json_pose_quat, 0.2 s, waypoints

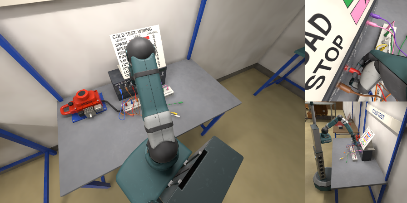R 577 -240 123, 57 37 -73, -28 -75 -60, 2, tips 17 34 106, 18 57 108, 7 45 63. Base. Head -46 54. Camera -10 121 849, 42 -42 -80, -71 -70 0
{"arm": {"position": [0.577, -0.240, 0.123], "rotation": [0.270, -0.901, 0.231, -0.248], "gripper": 0.002, "thumb": [0.017, 0.034, 0.106], "index": [0.018, 0.057, 0.108], "middle": [0.007, 0.045, 0.063]}, "base": [0.000, 0.000, 0.000], "head": [-0.795, 0.936]}

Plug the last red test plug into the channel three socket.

{"arm": {"position": [0.585, -0.242, 0.124], "rotation": [0.271, -0.901, 0.230, -0.249], "gripper": 0.000, "thumb": [0.021, 0.050, 0.098], "index": [0.022, 0.041, 0.097]}, "head": [-0.794, 0.936]}
